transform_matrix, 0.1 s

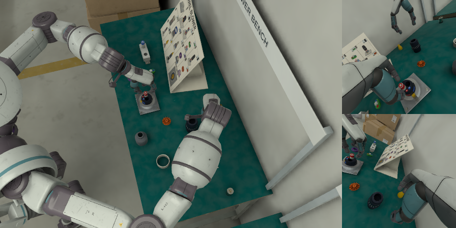R 813 -380 157, 0 -1 -100, 73 68 -1, 73, tips 21 11 153, 30 104 155, 5 105 155. L 701 -77 91, 1 -1 -100, -81 59 -1, 19, tips 21 -31 153, 22 -85 155, 9 -55 82. Base. Camera 330 -762 1340, 28 36 -89, 78 -63 -2
right matrix: -0.681 0.732 0.000 0.813 0.732 0.681 -0.008 -0.380 -0.005 -0.005 -1.000 0.157; gripper: 0.073; thumb: 0.021 0.011 0.153; index: 0.030 0.104 0.155; middle: 0.005 0.105 0.155
left matrix: -0.589 -0.808 0.010 0.701 -0.808 0.589 -0.011 -0.077 0.003 -0.014 -1.000 0.091; gripper: 0.019; thumb: 0.021 -0.031 0.153; index: 0.022 -0.085 0.155; middle: 0.009 -0.055 0.082
base: 0.000 0.000 0.000

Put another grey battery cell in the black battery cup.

right matrix: -0.681 0.732 0.000 0.813 0.732 0.681 -0.007 -0.380 -0.005 -0.005 -1.000 0.157; thumb: 0.021 0.012 0.154; index: 0.030 0.105 0.155
left matrix: -0.585 -0.811 0.010 0.705 -0.811 0.585 -0.010 -0.071 0.002 -0.014 -1.000 0.121; gripper: 0.023; thumb: 0.021 -0.028 0.153; index: 0.022 -0.088 0.155; middle: 0.009 -0.054 0.091
